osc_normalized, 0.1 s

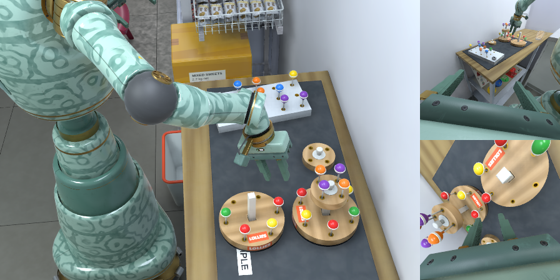R 302 -586 125, 18 -28 -94, -59 74 -33, 36. L 314 133 199, 27 -90 -35, -96 -20 -22, 110. Base. Camera -206 -1184 1095, 33 59 -73, 84 -54 -6

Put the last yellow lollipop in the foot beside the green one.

[0.097, 0.104, 0.009, -0.005, -0.002, 0.050, 0.34, 0.000, 0.000, 0.000, 0.000, 0.000, 0.000, -1.00, 0.000, 0.000, 0.000]
